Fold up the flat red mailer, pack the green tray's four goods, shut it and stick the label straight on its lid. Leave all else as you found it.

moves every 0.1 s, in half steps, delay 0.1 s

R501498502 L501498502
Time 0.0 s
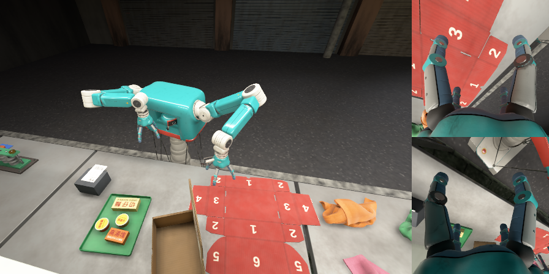C538 R411663464500600501590500456126t500427623i572500623m500572623r428500623e342613480 L515679404501600500410501543126t500573623i573500623m500427623r427500623e556601458

R501494502 L501494502
R501486502e501498497 L501486502e506498499
R501476502e501492497 L501476502e511494499
R501468502e502482499 L500466500e512488498
R501458502e501472502 L501458502e513482500
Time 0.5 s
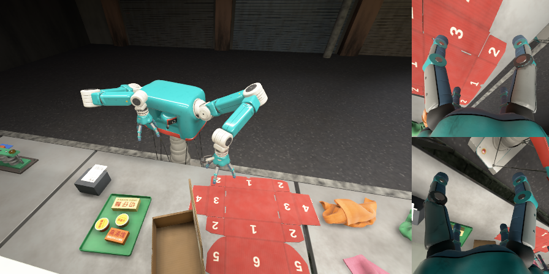C538 R411659464500600501590500456126t500427623i572500623m500572623r428500623e342612480 L515676405501600500410501543126t500573623i573500623m500427623r427500623e557600458

R501450502e502466504 L501450502e512476501
R501448502e502466504 L501448502e510472502
R500452500e502464504 L501452502e509474500
R500456500e501464502 L500456500e509476500
R501460502e501468502 L500460500e508478498
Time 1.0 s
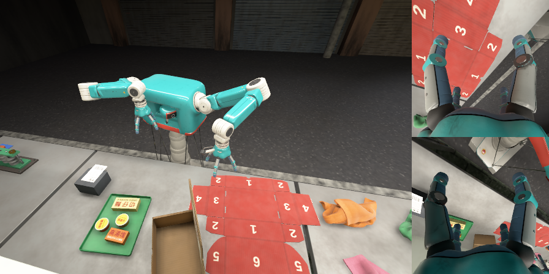C538 R411646464500600501590501456126t500427623i572500623m500572623r428500623e342603480 L515663405501600500410501543126t500573623i573500623m500427623r427500623e560593458

R501462502e501470502 L501462502e508478498
R501464502e501468502 L499464503e508478498
R501460502e501466502 L499460503e508476498
R500458500e501466502 L500458500e508476498
R500456500e501466502 L500456500e508476498
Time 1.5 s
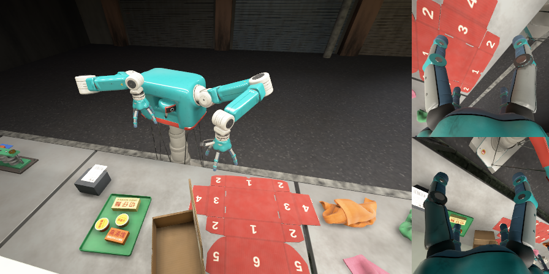C538 R411636464500600501590500456126t500427623i572500623m500572623r428500623e343594481 L515652404501600500410501543126t500573623i573500623m500427623r427500623e562587458

R501458502e501466502 L501460502e506474499
R501462502e501466502 L501460502e506474499
R501460502e500466500 L501460502e506474499
R501458502e500464500 L500456500e505472497
R501458502e500464500 L501458502e505470497
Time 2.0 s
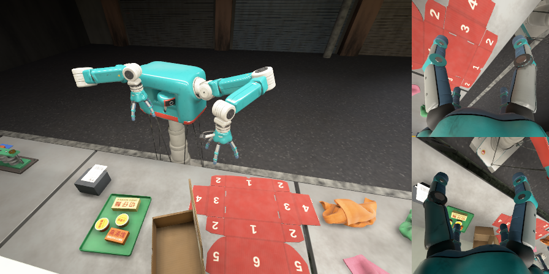C538 R411625464500600501590501456126t500427623i572500623m500572623r428500623e343584481 L515642404501600500410501543126t500573623i573500623m500427623r427500623e563580457

R500456500e500462500 L501456502e504468498
R500454500e500462500 L500456500e504466498
R499456503e500464500 L498454501e502466499
R499460503e500468500 L499460503e502468499
R501460502e500470500 L501462502e502470499
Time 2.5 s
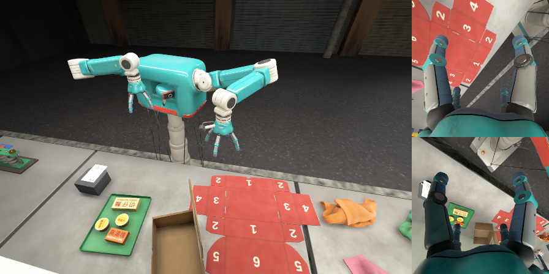C538 R411615464500600501590501456126t500427623i572500623m500572623r428500623e343574481 L515631404501600500410501543126t500573623i573500623m500427623r427500623e564571457

R503462501e502472499 L501462502e502470499
R500470500e501474497 L501468502e502472499
R500478500e499482498 L501480502e503478496
L500488500
R501496502
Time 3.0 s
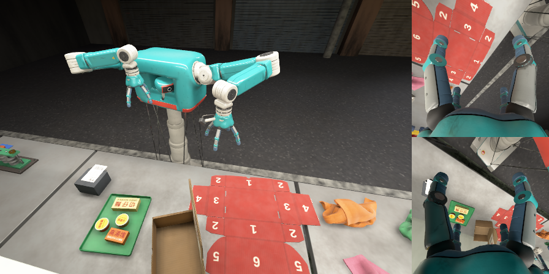C538 R411606464500600501590501456126t500427623i572500623m500572623r428500623e343566481 L515623404501600500410501543126t500573623i573500623m500427623r427500623e565563456

hold
L501496502
hold
hold
B499500497
